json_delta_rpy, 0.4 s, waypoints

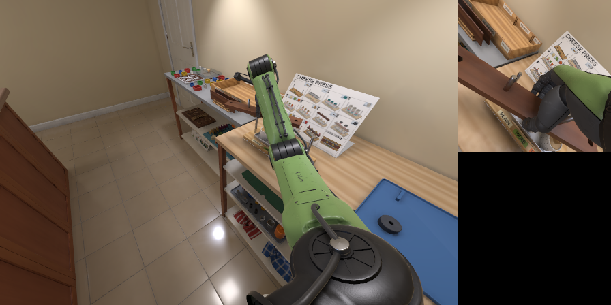R 562 -573 1076, 0 1 -100, 36 -93 -1, 44, tips 16 17 124, 24 76 125, 6 76 125, -11 43 56. Base. Head -38 41. Camera 117 -52 1431, 59 -46 -66, -61 -79 0

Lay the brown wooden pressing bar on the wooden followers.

{"arm": {"position": {"x": -61.5, "y": -68.4, "z": -5.6}, "rotation": {"roll": -0.2, "pitch": -0.4, "yaw": -17.2}, "grip": 0.31, "thumb": {"thumb_x": 2.5, "thumb_y": 35.1, "thumb_z": -10.1}, "index": {"index_x": -1.7, "index_y": -18.0, "index_z": -4.0}, "middle": {"middle_x": -1.0, "middle_y": -17.9, "middle_z": -6.0}, "ring": {"ring_x": 0.0, "ring_y": 0.0, "ring_z": -0.1}}, "head": {"pan": 0.1, "tilt": 0.1}}
